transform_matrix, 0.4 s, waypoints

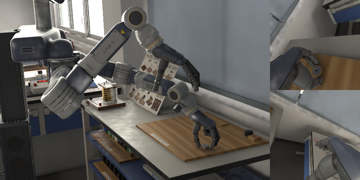R 401 -492 359, 0 0 -100, 97 -26 0, 96, tips 15 -12 123, 21 106 124, 4 106 125, -13 107 122, -28 104 102. L 618 -180 30, 0 0 -100, -81 59 1, 36, tips 15 -21 124, 24 -72 125, 6 -72 125, -10 -41 66, -22 -39 59. Base. Camera 38 -1639 651, 20 95 -24, 98 -21 -5
right matrix: 0.258 0.966 -0.001 0.401 0.966 -0.258 -0.002 -0.492 -0.002 -0.001 -1.000 0.359; gripper: 0.096; thumb: 0.015 -0.012 0.123; index: 0.021 0.106 0.124; middle: 0.004 0.106 0.125; ring: -0.013 0.107 0.122; little: -0.028 0.104 0.102
left matrix: -0.585 -0.811 -0.005 0.618 -0.811 0.585 0.004 -0.180 0.000 0.006 -1.000 0.030; gripper: 0.036; thumb: 0.015 -0.021 0.124; index: 0.024 -0.072 0.125; middle: 0.006 -0.072 0.125; ring: -0.010 -0.041 0.066; little: -0.022 -0.039 0.059
base: 0.000 0.000 0.000

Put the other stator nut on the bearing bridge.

right matrix: 0.258 0.966 0.005 0.401 0.966 -0.258 -0.002 -0.492 0.000 0.005 -1.000 0.359
left matrix: -0.584 -0.812 0.000 0.618 -0.812 0.584 0.008 -0.180 -0.006 0.005 -1.000 0.030; gripper: 0.027; thumb: 0.015 -0.026 0.124; index: 0.024 -0.068 0.125; middle: 0.006 -0.067 0.125; ring: -0.010 -0.041 0.065; little: -0.021 -0.039 0.059
